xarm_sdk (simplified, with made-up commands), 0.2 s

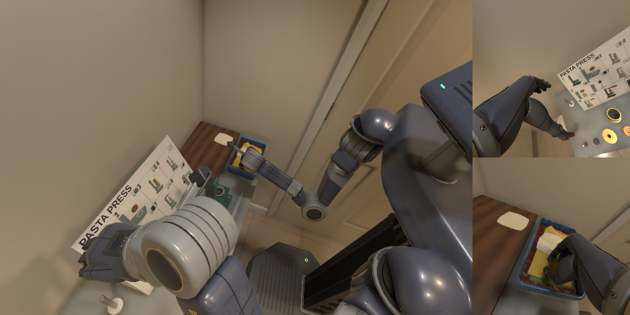R 441 -304 824, 28 -14 -95, -21 -97 8, 5, tips 15 31 123, 16 58 125, 7 44 74, -10 40 65, -21 39 59. L 537 293 1186, 0 0 -100, -100 0 0, 96, tips 15 12 123, 21 -106 124, 4 -106 125, -13 -107 122, -28 -104 102. Base. Camera 387 378 1603, 8 -66 -74, -96 -26 12
right.set_servo_cartesian([441.5, -303.8, 824.3, 175.3, -17.5, -11.0])
right.set_gripper_position(41)
right.move_thumb(15.3, 31.3, 123.3)
right.move_index(15.9, 58.4, 124.9)
right.move_middle(6.5, 43.5, 74.0)
right.move_ring(-9.7, 39.9, 65.2)
right.move_little(-21.2, 39.0, 58.6)
left.set_servo_cartesian([537.1, 293.3, 1186.4, -179.8, 0.2, -90.0])
left.set_gripper_position(850)
left.move_thumb(15.1, 12.0, 123.1)
left.move_index(21.1, -105.7, 124.2)
left.move_middle(4.0, -106.2, 125.3)
left.move_ring(-12.5, -106.9, 121.5)
left.move_little(-28.1, -104.4, 102.2)
base.move(0.0, 0.0, 0.0)

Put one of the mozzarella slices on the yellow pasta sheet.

right.set_servo_cartesian([441.4, -304.1, 823.7, 175.4, -17.4, -11.0])
right.set_gripper_position(0)
right.move_thumb(16.3, 43.3, 120.3)
right.move_index(17.9, 47.4, 120.9)
right.move_middle(6.5, 43.6, 70.7)
right.move_ring(-9.7, 39.9, 62.2)
right.move_little(-20.2, 39.0, 55.6)
left.set_servo_cartesian([537.1, 293.4, 1186.3, -179.8, 0.2, -90.0])
